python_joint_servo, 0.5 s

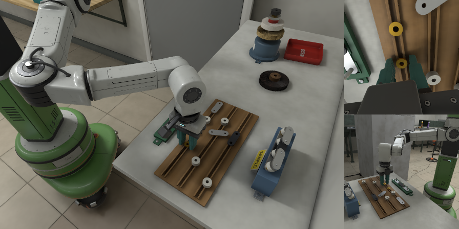R joints 88 80 -98 108 78 -85 -40, 721 -343 28, 0 0 -100, 87 -49 0, 28. Torso joints 402. Base. Camera 728 -751 593, -8 68 -73, 100 7 -5
arm.servo_j([1.541, 1.402, -1.708, 1.886, 1.362, -1.492, -0.692])
arm.gripper.move(0.028)
torso.move(0.402)
base.move(0.000, 0.000, 0.000)

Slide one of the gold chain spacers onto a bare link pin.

arm.servo_j([1.542, 1.411, -1.696, 1.891, 1.375, -1.502, -0.690])
arm.gripper.move(0.000)
